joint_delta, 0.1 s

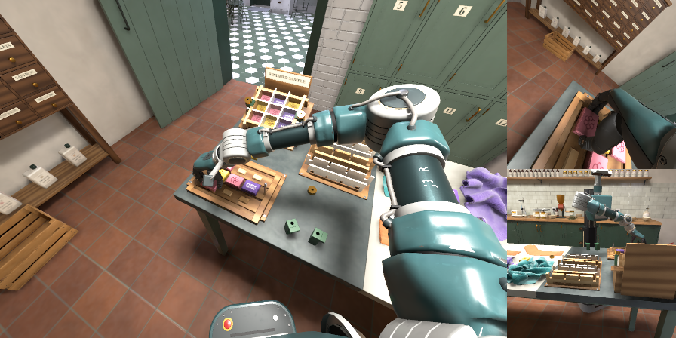R joints 93 25 -112 104 65 -36 36, 502 97 45, 1 2 -100, 54 84 2, 49, tips 16 13 124, 23 77 125, 7 77 125, -9 40 63, -19 35 59. Torso joints 640. Base. Camera 130 -10 555, 62 -6 -78, -10 -99 0

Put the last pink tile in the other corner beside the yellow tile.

R489500498496487503504485t501515498i499493499m500493498r500500500l501500499
